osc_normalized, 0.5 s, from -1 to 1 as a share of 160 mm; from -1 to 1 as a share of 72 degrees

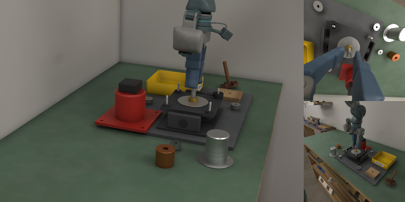R 581 119 116, -3 12 -99, -28 95 12, 28. Camera 40 1086 488, 53 -77 -36, -82 -58 4

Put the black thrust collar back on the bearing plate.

[-0.058, -0.106, 0.252, 0.000, 0.000, 0.000, 0.21]
